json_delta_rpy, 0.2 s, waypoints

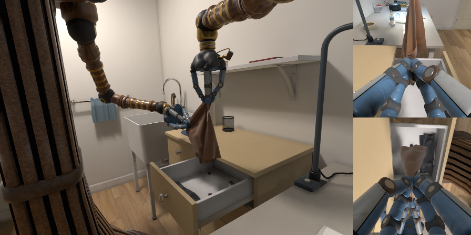R 460 -231 433, -2 -1 -100, -72 69 1, 1, tips 0 -9 180, 11 3 184, 1 12 181, -12 -2 183. L 462 -58 303, -1 -98 -20, -70 -14 70, 0, tips 0 7 182, 11 -3 184, 1 -13 184, -12 0 182. Base. Camera 0 -781 494, 48 86 -18, 86 -50 -7

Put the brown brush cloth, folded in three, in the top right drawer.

{"right": {"position": {"x": 0.7, "y": -2.7, "z": 8.0}, "rotation": {"roll": -3.7, "pitch": -0.6, "yaw": -0.5}, "grip": 0.00, "thumb": {"thumb_x": 0.0, "thumb_y": 16.3, "thumb_z": -9.7}, "index": {"index_x": -27.3, "index_y": -2.7, "index_z": -15.7}, "middle": {"middle_x": -1.0, "middle_y": -24.2, "middle_z": -14.8}, "ring": {"ring_x": 27.1, "ring_y": 1.6, "ring_z": -16.5}}, "left": {"position": {"x": -3.2, "y": -15.5, "z": -10.0}, "rotation": {"roll": 0.2, "pitch": -0.6, "yaw": 0.3}, "thumb": {"thumb_x": 0.0, "thumb_y": -17.3, "thumb_z": -9.6}, "index": {"index_x": -28.5, "index_y": 3.1, "index_z": -15.8}, "middle": {"middle_x": -1.0, "middle_y": 28.1, "middle_z": -16.5}, "ring": {"ring_x": 25.5, "ring_y": -0.2, "ring_z": -15.9}}, "base": {"forward": 0.6, "left": -0.1, "turn_left": 0.0}}
